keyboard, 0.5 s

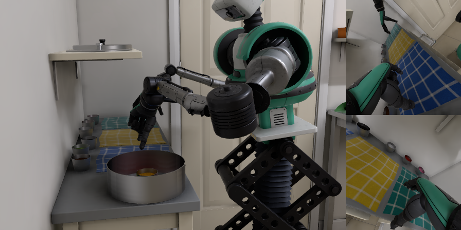R -117 329 1603, 0 100 0, -100 0 -6, 96, tips 15 -12 123, 21 106 124, 4 106 125, -13 107 122, -28 104 102. L -108 319 1109, -30 95 -6, 17 -1 -99, 56, tips 15 2 124, 15 -95 125, 6 -44 74, -10 -40 66, -22 -39 59. Base. Camera 1211, 0 21 98, 100 2 0

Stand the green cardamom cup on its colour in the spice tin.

L> a80 f24 w60
